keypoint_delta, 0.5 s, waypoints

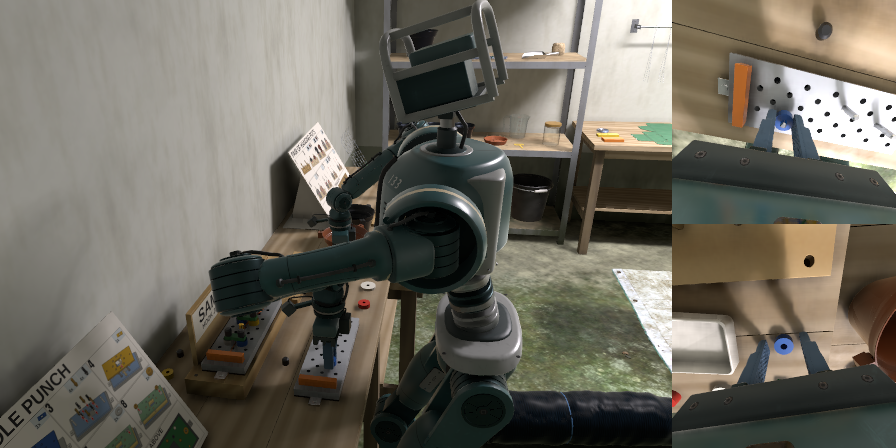R -1 767 1452, 1 100 1, 1 -1 100, 43. L -30 737 954, 0 100 -1, 19 1 98, 23. Base. Camera 781, -1 40 92, 100 2 0

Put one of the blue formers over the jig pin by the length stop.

R500500500 L500510500496500479504500521
